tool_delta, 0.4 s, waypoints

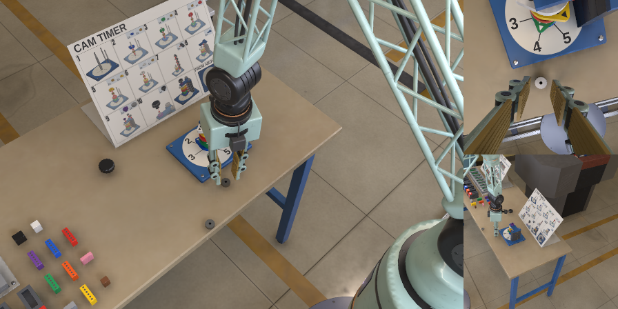R 36 1002 684, 0 100 0, 94 0 33, 38. Camera 1860, 4 80 59, 100 -5 0

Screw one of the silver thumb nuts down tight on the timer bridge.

R500500533
